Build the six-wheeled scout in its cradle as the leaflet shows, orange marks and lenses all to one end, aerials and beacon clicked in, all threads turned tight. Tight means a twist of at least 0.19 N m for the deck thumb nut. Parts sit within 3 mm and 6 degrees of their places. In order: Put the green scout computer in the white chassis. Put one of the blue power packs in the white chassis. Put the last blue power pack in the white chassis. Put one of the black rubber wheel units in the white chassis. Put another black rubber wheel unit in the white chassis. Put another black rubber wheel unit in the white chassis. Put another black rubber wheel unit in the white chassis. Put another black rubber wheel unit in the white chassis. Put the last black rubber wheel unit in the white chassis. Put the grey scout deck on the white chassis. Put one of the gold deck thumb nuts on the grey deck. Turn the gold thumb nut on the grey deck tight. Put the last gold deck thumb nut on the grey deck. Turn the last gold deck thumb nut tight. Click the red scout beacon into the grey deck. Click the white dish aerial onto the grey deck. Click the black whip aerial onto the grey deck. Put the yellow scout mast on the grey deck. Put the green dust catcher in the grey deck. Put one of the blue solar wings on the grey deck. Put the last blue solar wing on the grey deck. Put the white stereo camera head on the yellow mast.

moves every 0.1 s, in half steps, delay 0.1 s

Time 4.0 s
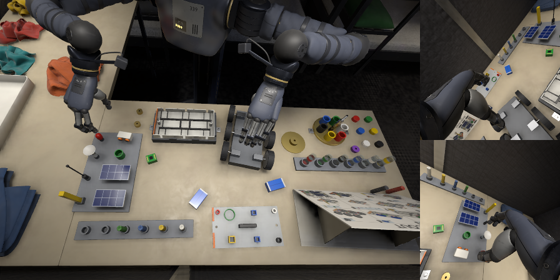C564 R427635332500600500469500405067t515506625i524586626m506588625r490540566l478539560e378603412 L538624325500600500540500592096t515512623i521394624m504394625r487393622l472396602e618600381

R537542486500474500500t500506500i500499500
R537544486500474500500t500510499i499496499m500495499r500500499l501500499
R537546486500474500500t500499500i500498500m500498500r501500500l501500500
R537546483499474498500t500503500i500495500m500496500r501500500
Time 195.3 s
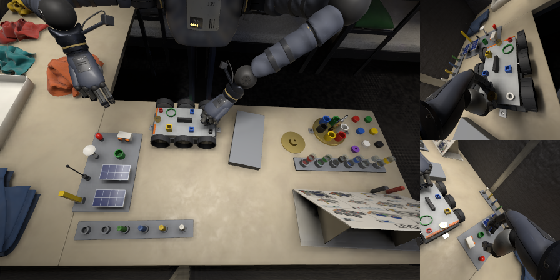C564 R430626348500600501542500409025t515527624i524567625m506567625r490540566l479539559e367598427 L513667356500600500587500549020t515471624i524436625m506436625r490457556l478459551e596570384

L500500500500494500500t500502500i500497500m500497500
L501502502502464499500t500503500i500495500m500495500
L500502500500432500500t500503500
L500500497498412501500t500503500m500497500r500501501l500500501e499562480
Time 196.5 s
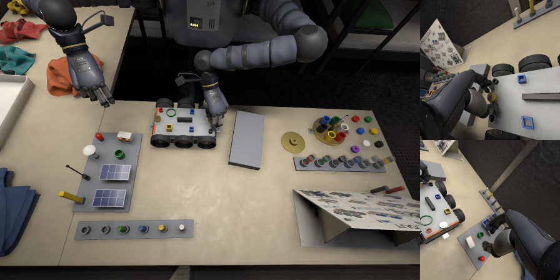C564 R430626348500600501542500409025t515527624i524567625m506567625r490540566l479539559e367598427 L513667356499600500438499578031t515476624i524430625m506430625r490459565l478461558e572590370

L500500503502404499500e446526490
L501500502502432499500t500496500m500504500e465510495
Li500503500m500503500
L501500502500496500500t500501500i500503500
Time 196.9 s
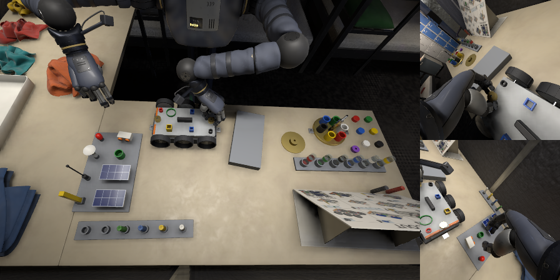C564 R430626348500600501542500409025t515527624i524567625m506567625r490540566l479539559e367597427 L513667356499600500408499540023t515472625i524433625m506435625r490460566l479461560e565594368

Lt500498499i500499500m501500500
L500500500500500500500t500493498i499500500m500502499r500500499l500500499
Lt500494499m500501499r500500497l501500497
L500500500500530500500
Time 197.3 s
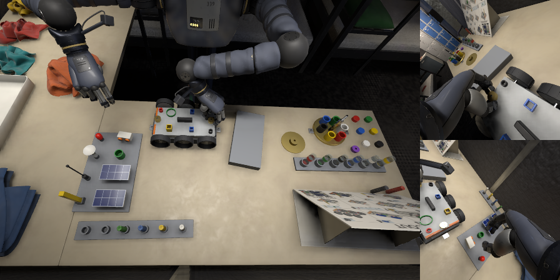C564 R430626348500600501542500409025t515527624i524567625m506567625r490540566l479539559e367598427 L513667356499600500408499540021t515471624i523434625m506435625r490460565l479461558e564594368

L502500499500570500500m500502500r500500497l501500497
L502500499500592500500r500500497e544466511
L502500499500596500500t500495499i500501500m500503500l500499498
L502500499498596501500t500494499m500503499r500499498e569470519
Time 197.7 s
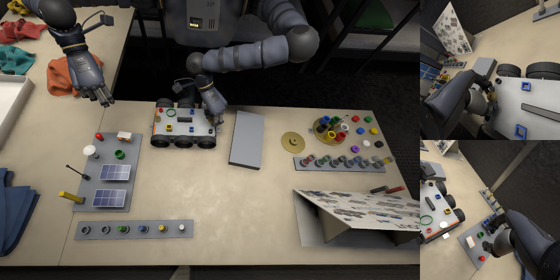C564 R430626348501600501542500409025t515527624i524567625m506567625r490540566l479539559e367598427 L513667356500600501448499585021t516471624i523434625m506436625r490460561l479461555e573588370

L502500499498598501500t500492498i500502500r500499498l500499498
L502500499500598500500t500491497i500502499m500504498r500499497l500499498e583478531
L502500499500596500500t499490497i500502499l500499498
L499500498498596501500t499489497i500502499r500499498l500499498e577484538
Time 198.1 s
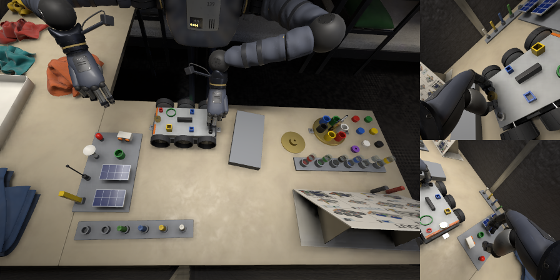C564 R430626348501600501542500409025t515527624i524567625m506567625r490540566l479539559e367598427 L513667356501600500519499598019t516470624i523435625m506436625r490459558l479459553e590583376

L499500498500598503500r500499498
L500500497501594502500e539466533
L500500500501590502500r499499499l500499499
L499498498498570501500e472430513
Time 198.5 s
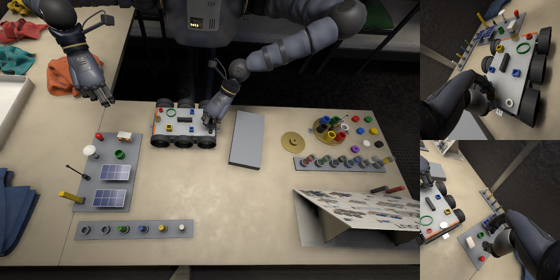C564 R430626348500600501542500409025t515527624i524567625m506567625r490540566l479539559e367598427 L513667357500600500579499562019t516469624i523435624m506435625r490458557l478459551e598575383

L497498497498534501500
hold
hold
hold
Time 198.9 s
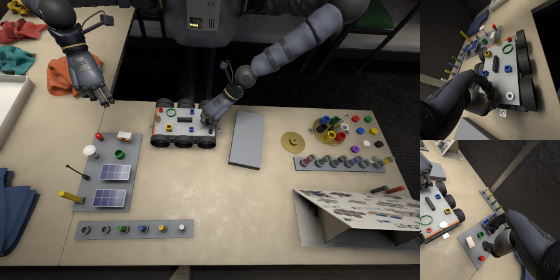C564 R430626348500600501542500409025t515527624i524567625m506567625r490540566l479539559e367598427 L513667356500600500587500549019t516469624i523435624m506436625r490458556l478458551e595569384

Lt499495499i500501500m500503499e504506499
L497500500500500500500t500499500i500501500m500501500e507510499
Lt500501500i500499500m500499500e510512500
L499500498501494502500t500502500i500497500m500497500
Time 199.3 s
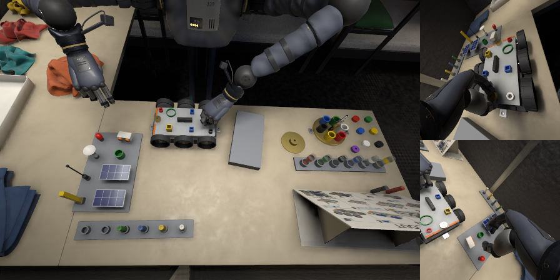C564 R430626348500600501542500409025t515527624i524567625m506567625r490540566l479539559e367598427 L513667356500600500587500549021t516471625i523435625m506435625r490458556l478458551e596570384

L500502500502462499500t500503500i500495500m500495500
L500502500502428499500i500498500
L502500499498410501500m500498500e501564479
L499498498498404501500t500502500m500499500r500501504l500500502
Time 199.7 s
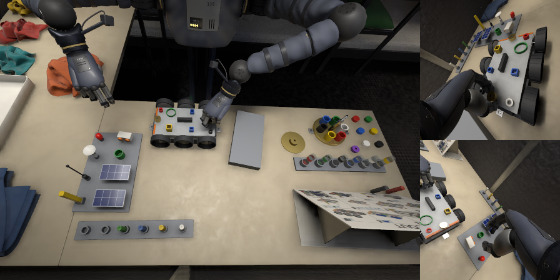C564 R430626348500600501542500409025t515527624i524567625m506567625r490540566l479539559e367598427 L513667356500600501557499582028t516474624i523432625m506431625r490458556l478458551e600583381

L497498500500402500500t499502500i500499501l501502505e433524461
L497500500499402498500t499502500i500498501m500499500r501503505l501503505
L498500501499404498500r500501505l501502505e413516462
L500500503502404499500r500500505l500500503e408508469
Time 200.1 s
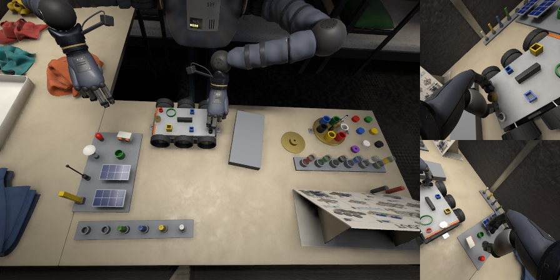C564 R430626348501600501542500409025t515527624i524567625m506567625r490540566l479539559e367598427 L513667356499600500487500599031t515476624i523430625m506430625r490460562l479461556e585588373

L501502502502402499500l500500502e413508475
L498502501500402497500t500497500i500503500m500502500r500500502l500501502
L498500501500402497500t500495500i500505500m500504500e432528485
L498502501502406499500t500495500i500505500m500504500e444518491
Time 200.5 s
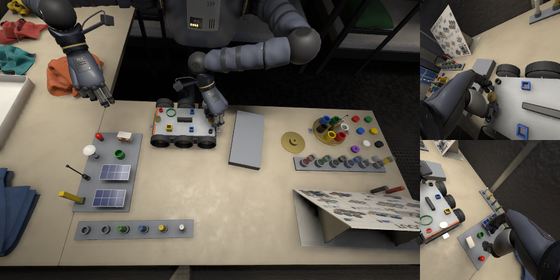C564 R430627348500600501542500409025t515527624i524567625m506567625r490540566l479539559e367598427 L513667356499600500423500564027t515474624i523433626m506432625r490460566l478461559e568592369

L500500500502436499500m500504500
L501500502500474500500t500496499i500502499m500501500
L501500502t501492498i500504499m500503499r500500498l501499498
Lt501488497i499506499m500504499r500500497
